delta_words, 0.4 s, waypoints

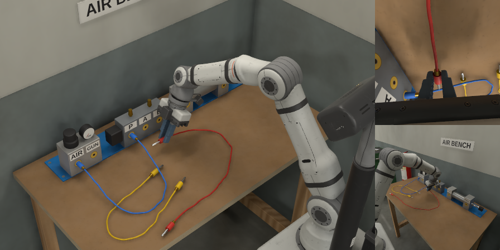R -68 1258 1431, -33 91 -26, 63 1 -78, 14. Base. Camera 1314, 0 64 77, 100 -1 0

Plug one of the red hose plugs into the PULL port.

R right 18 up 130 away 8 cw 4 close 14 B500500500
